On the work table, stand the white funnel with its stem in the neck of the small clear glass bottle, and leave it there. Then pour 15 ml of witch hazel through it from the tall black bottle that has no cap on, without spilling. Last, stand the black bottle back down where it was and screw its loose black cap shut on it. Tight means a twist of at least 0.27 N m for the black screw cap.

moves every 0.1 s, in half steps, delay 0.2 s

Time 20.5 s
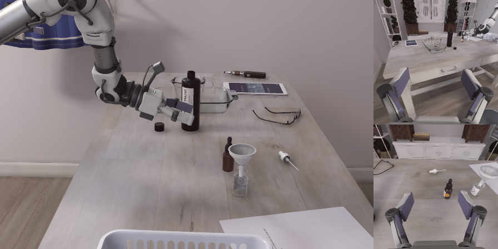C523 R505613526594534501502495400084e444527486 L355596686592507461461502408096e235573675

R454502600500478518500
R455500599500478518500
R455500599500478518500
R465502591501478517500
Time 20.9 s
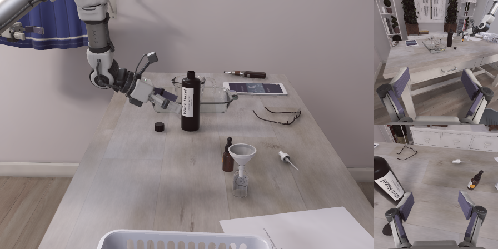C523 R497614544589544512516495401084e437516510 L354596686592507461461502408096e235574675

R479508582503480515500
R499512565502486513500
R518514547501490508500
R525514529
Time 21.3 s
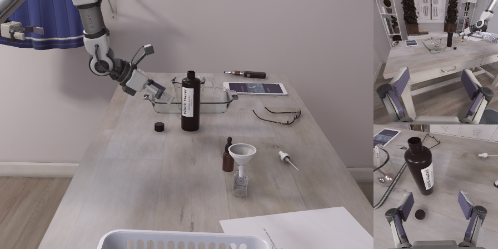C523 R488614566580555525531498405084e427512529 L354596687592507461461502408096e235574675

R522510514502496501500
R515506505
R506502500
hold
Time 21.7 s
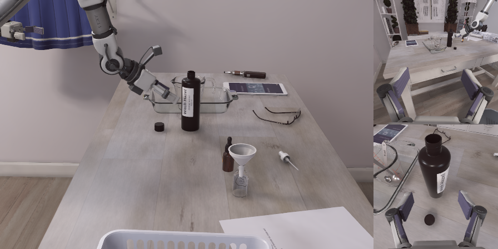C523 R492618573576558529536499407084e427515534 L355596687592507461461502408096e235574675

hold
R507500501
R516502503
R530504508
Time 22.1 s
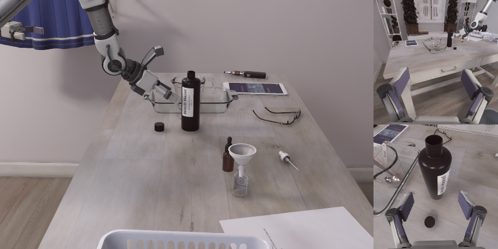C523 R493618574576558529536500407084e428515533 L354596687592507461461502408096e235574675

R542506512
R548508515
R547508516
R541506514
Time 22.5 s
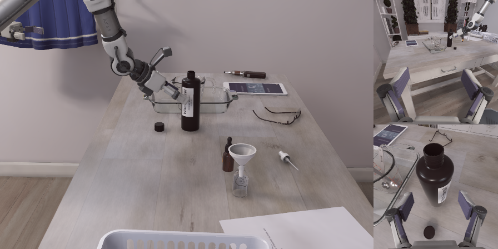C523 R500619576576558529536500407084e431518534 L354596687592507461461502408096e235574675

R531504510
R520502504
R511500502
R506498500
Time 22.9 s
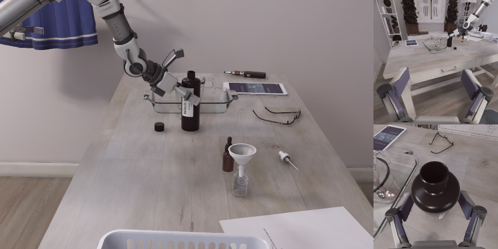C523 R508621579576558529536500407084e434523535 L355596687592507461461502408096e235574675

hold
hold
R500500497500500500465
hold
hold
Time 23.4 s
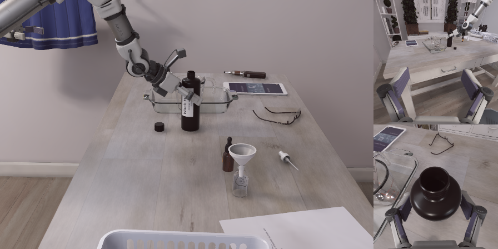C523 R509621580576558529536500407084e434524535 L354596687592507461461502408096e235574675

R498498496
hold
hold
R500500497500500500492
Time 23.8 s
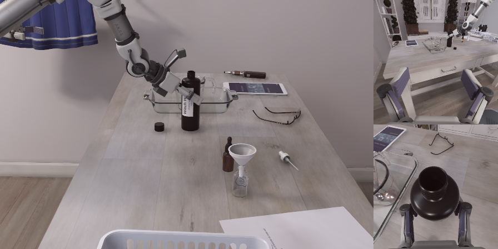C523 R509621580576558529536500407056e434524535 L354596687592507461461502408096e235574675

hold
hold
hold
hold
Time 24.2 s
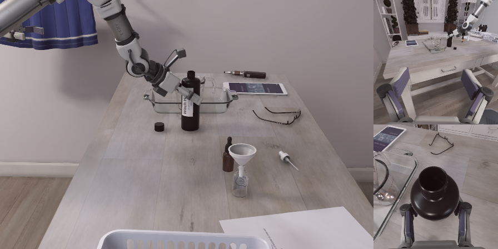C523 R509621580576558529536500407055e434524535 L354596687592507461461502408096e235574675

R500492497500500500504
R498482496
R501468490500502500500
R501460477499504502500
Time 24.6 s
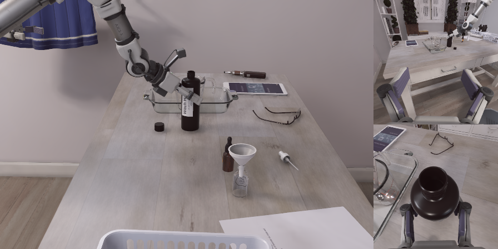C523 R509621580576558529536500407055e434524535 L354596687592507461461502408096e235574675

R502460454497510503500
R503466432496516502500
R507478409495520503500
R509488394492524503500
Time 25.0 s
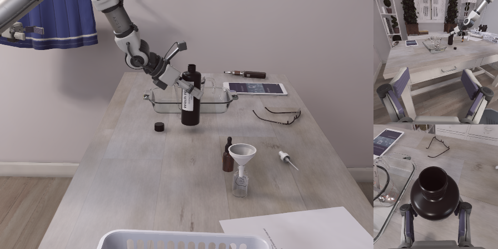C523 R510614576576559526533499406055e433518530 L355596687592507461461502408096e235574675

R509494384490526505500
R508494383490528505500
R509494382492530503500
R508494383490530502500
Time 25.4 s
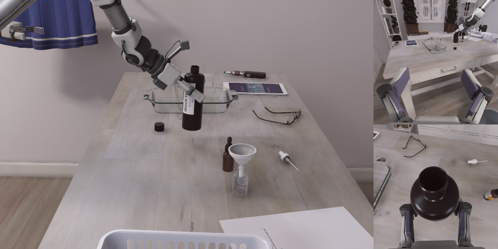C523 R511611556578562512519495402055e435515515 L355596687592507461461502408096e235574675

R508496383490528502500
R508494383490528502500
R509494382490528502500
R508494380490530502500
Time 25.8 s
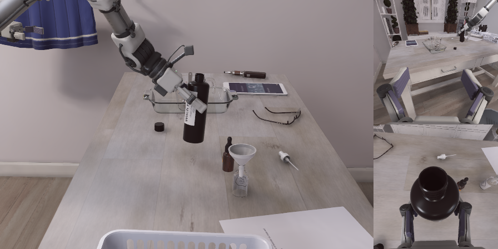C523 R513610532577564493500489401055e437516497 L354596687592507461461502408096e235574675

R508494380489530501500
R508492383490528499500
R508492383490528499500
R506492382489528498500
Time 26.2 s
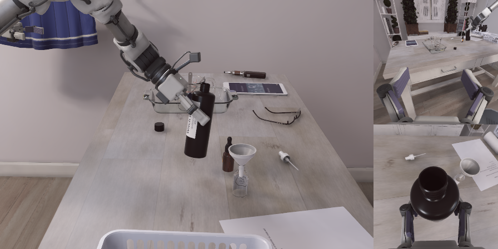C523 R515610512573565477483483403055e438522477 L355595686592507461461502408096e235574675

R506492382489528498500
R508492383489528498500
R506492382489528498500
R505492386487528497500
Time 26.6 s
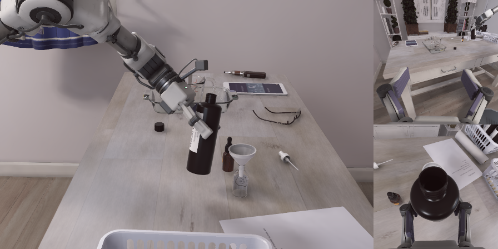C523 R517609485566562457464476410055e437532459 L355595686592507461461502408096e235574675

R507492403482524500500
R508492426478520505500
R509494455471512512500
R510494482464506517500
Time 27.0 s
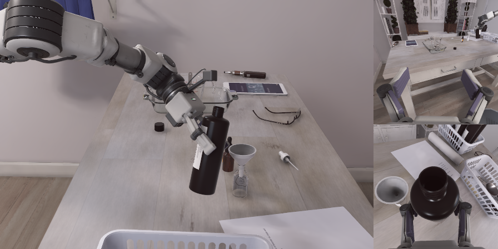C523 R518608465558558443450471419055e435543447 L355595686592507461461502408096e235574675

R512494505461504524500
R513494516460502529500
R512496520461500530500
R510496519464500527500
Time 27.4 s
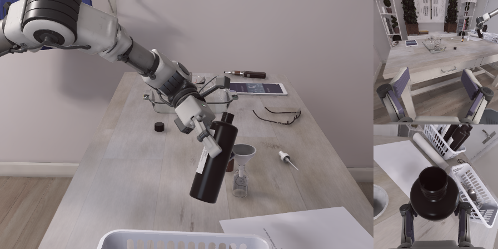C523 R521608458547548426449446433055e442538461 L355595686592507461461502408096e235573675

R507494514468500525500
R505494510469500524500
R503494505475500520500
R502494504479500516500
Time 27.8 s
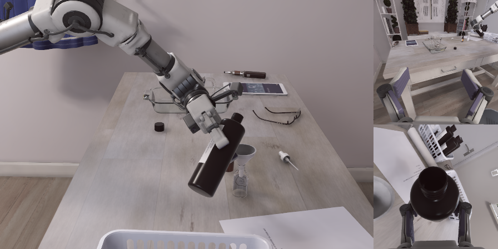C523 R524608461538536415462422451055e449538480 L355596686592507461461502408096e235574675

R500494503485500511500
R499496502492500506500
R497496500496500505500
hold
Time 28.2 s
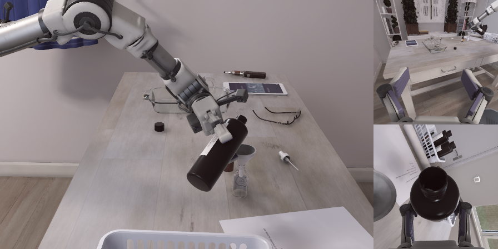C523 R525607463534526410472411464055e451541488 L355596686592507461461502408096e235574675

hold
hold
R495502496489500507500
R494506495481500513500
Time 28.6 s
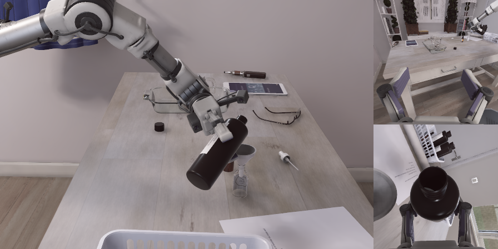C523 R525607463534526409474410465055e451542488 L355595686592507461461502408096e235574675

R495508496479500516500
R497508497480500514500
R497506497481500513500
R497504497484500513500
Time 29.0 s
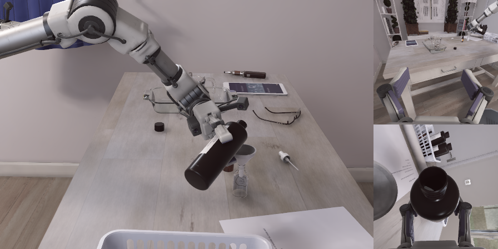C523 R525609462532519407481405474055e453545491 L355595686592507461461502408096e235574675

R496502499488500511500
R496500499489500509500
R498498499493500505500
R498498499
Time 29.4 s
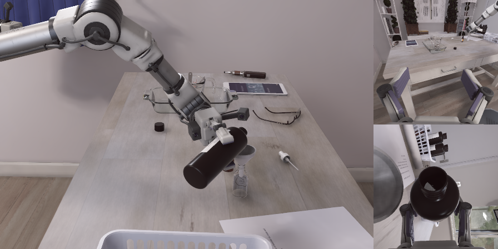C523 R524610462530511405489402485055e454549494 L355596686592507461461502408096e235574675

hold
hold
hold
hold
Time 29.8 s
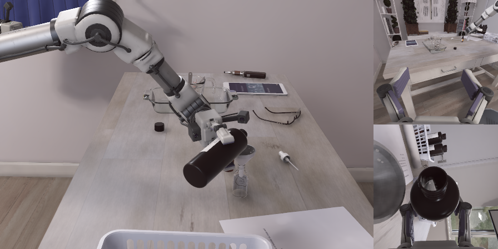C523 R524610462530509405491401488055e455550495 L355596686592507461461502408096e235574675

hold
hold
hold
R497490497492500506500
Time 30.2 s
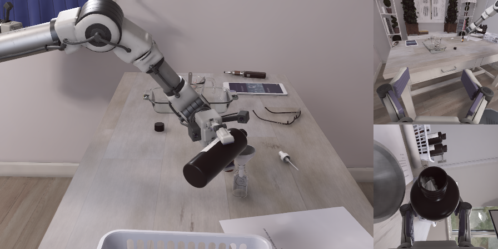C523 R524610462530509405491401488055e455550495 L355595686592507461461502408096e235574675

R497486497487500510500
R497488500489500507500
hold
hold
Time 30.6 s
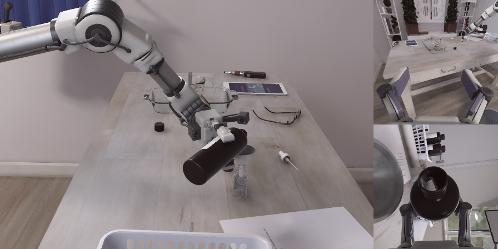C523 R524609462530506405495400492055e455550495 L355595686592507461461502408096e235574675

hold
hold
hold
hold
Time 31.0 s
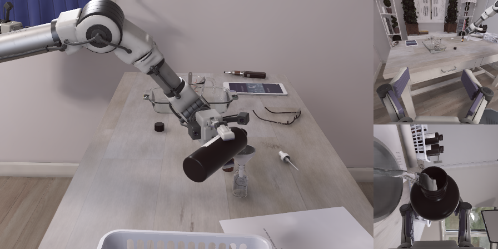C523 R524609462530504405495400494055e455551496 L355596686592507461461502408096e235574675

hold
hold
hold
hold
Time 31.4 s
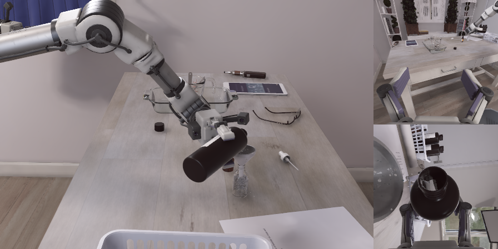C523 R524609462530504405495400494055e455551495 L355595686592507461461502408096e235574675

hold
hold
hold
hold
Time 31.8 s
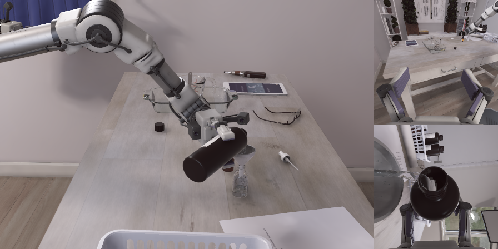C523 R524609462530504405495400494055e455551495 L355595686592507461461502408096e235574675

hold
R498502499511500493500
R498506499520500486500
R497500500524500481500
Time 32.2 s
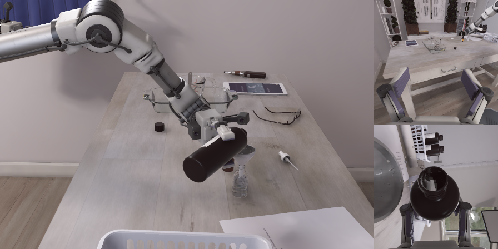C523 R524609462530504405495400494055e455551495 L355595686592507461461502408096e235574675

R497492500524500481500
R500484500528500479500
R502482501529500478500
R500486503520500486500
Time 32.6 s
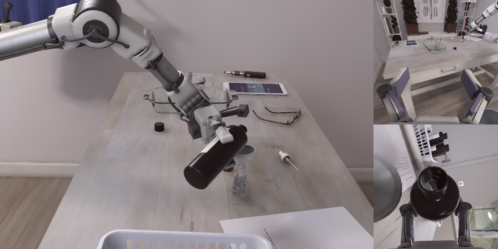C523 R524609462531514406485403481055e454546493 L355596686592507461461502408096e235574675

R497494500507500495500
hold
hold
R498496499
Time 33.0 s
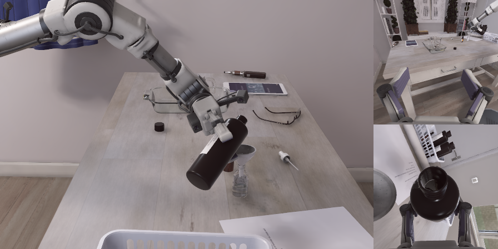C523 R525607463534526409474410465055e451542488 L354595686592507461461502408096e235574675

hold
hold
hold
hold
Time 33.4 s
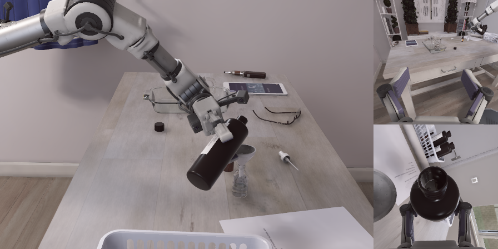C523 R525607463533525409474410465055e451542488 L355595686592507461461502408096e235574675

hold
hold
hold
hold
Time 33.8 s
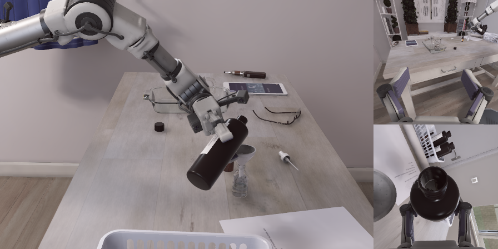C523 R525607463533525409474410465055e451542488 L355595686592507461461502408096e235574675

hold
hold
hold
hold
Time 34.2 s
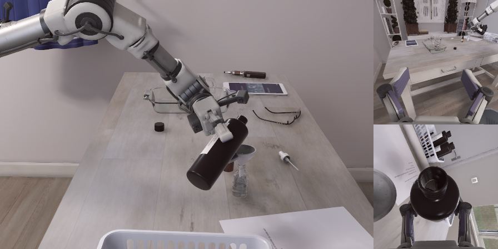C523 R525607463533525409474410465055e451542488 L355595686592507461461502408096e235574675

R496496499503500497500
R494496495509500492500
R491494492517500486500
R489494491524500481500
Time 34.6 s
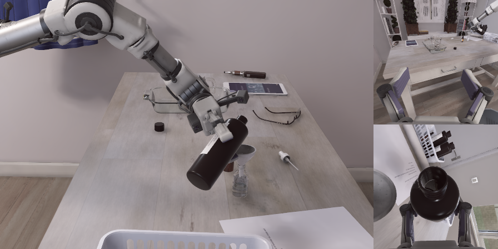C523 R525607463533526409474410465055e451542488 L355595686592507461461502408096e235574675

R482494493532502475500
R474500494539504467500
R467506495540508463500
R460514497541510461500
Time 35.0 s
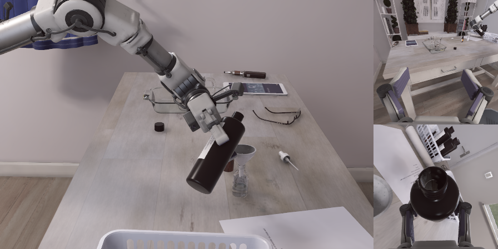C523 R523607462538536415462422450055e448537479 L355596686592507461461502408096e235574675

R456518502540514463500
R454520505540514466500
R458518503536514470500
R465514501529512475500
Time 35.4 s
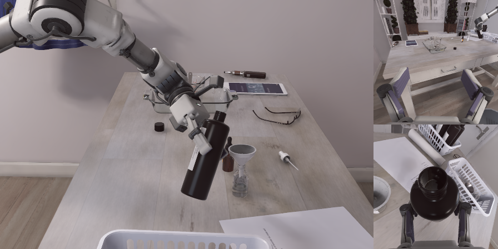C523 R516609462544549425440453435055e441537462 L355595686592507461461502408096e235574675

R476510500520510483500
R483506501513506490500
R490502502507502495500
R494498500
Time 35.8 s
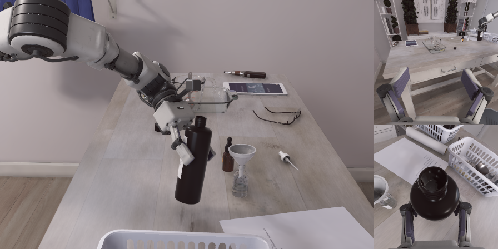C523 R509613463548556433429480433055e437543449 L354595686592507461461502408096e235574675

hold
hold
hold
hold
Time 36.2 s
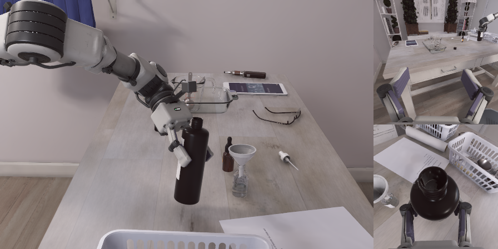C523 R508614463549557434428484433055e436545447 L355595686592507461461502408096e235574675

R497496510500498500500
R498498524502494501500
R498498548506486502500
R498496570507480504500
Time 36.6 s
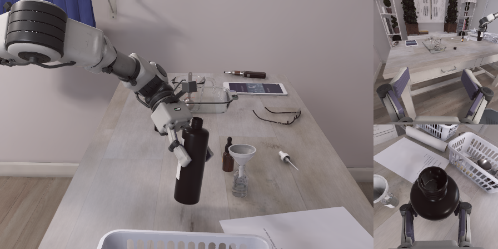C523 R508614463549557434428484432055e436544447 L355595686592507461461502408096e235574675

R497496592507472504500
R498496607507468504500
R499498615509466505500
R499498615509466505500
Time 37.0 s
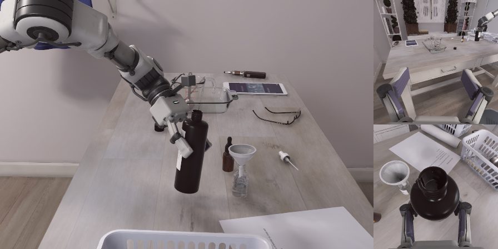C523 R508614477556560443438485423055e438535457 L355595686592507461461502408096e235574675

R499496615509466502500
R499496612509464502500
R499496612509464502500
R500498613507464501500
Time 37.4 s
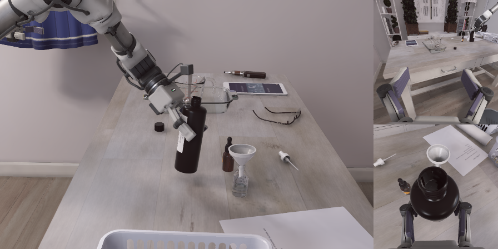C523 R509614501566564460457488410055e439524476 L355596686592507461461502408096e235574675

R499498615507464498500
R499498615507464498500
R499496615507464498500
R500494613505464497500
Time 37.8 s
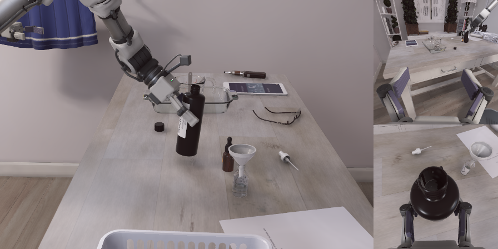C523 R509614524573566480480492402055e438517495 L355596686592507461461502408096e235574675

R499496612507464495500
R499496612507464495500
R500496611507466492500
R500496611507466492500
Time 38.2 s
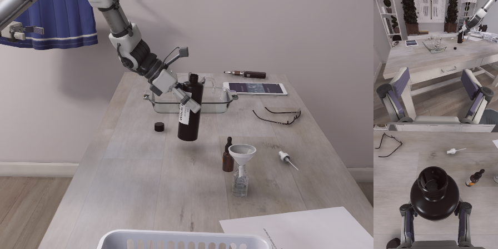C523 R509614548577564501504496400055e435515513 L355596687592507461461502408096e235574675

R499504599507468492500
R499510584505472494500
R500518558504480495500
R500524534503488497500
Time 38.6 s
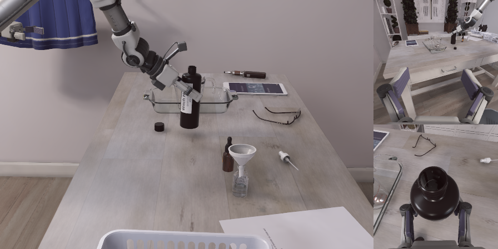C523 R509614570577560520526499403055e433517528 L355596687592507461461502408096e235574675

R500522516
R500518503
R500510497
R498504496
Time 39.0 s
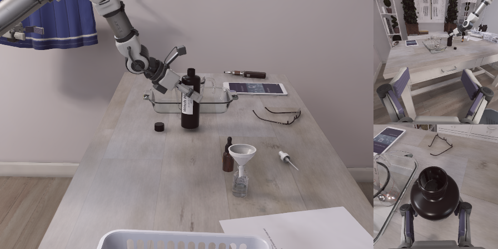C523 R509619580576558529535500406055e434522535 L355596687592507461461502408096e235574675

hold
hold
hold
R500500497500500500532
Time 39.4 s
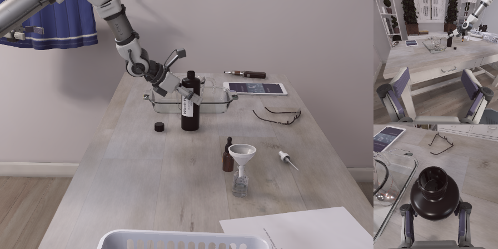C523 R509621580576558529536500407055e434524536 L354596687592507461461502408096e235574675

hold
hold
hold
hold
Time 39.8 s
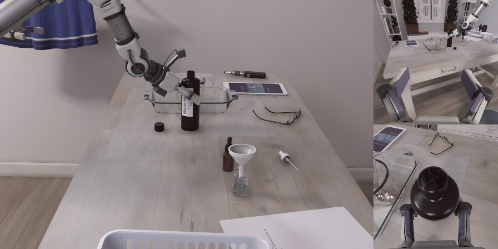C523 R509621580576558529536500407055e434524536 L354596687592507461461502408096e235574675

hold
hold
hold
R498498496
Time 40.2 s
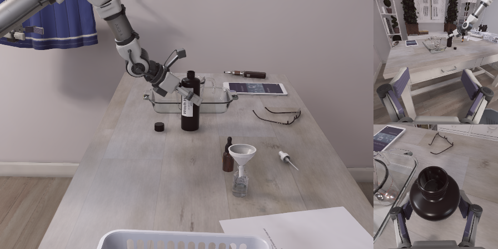C523 R509621580576558529536500407077e434524536 L354596687592507461461502408096e235574675

R490496494
R476492488
R456486481
R437484475500498503500
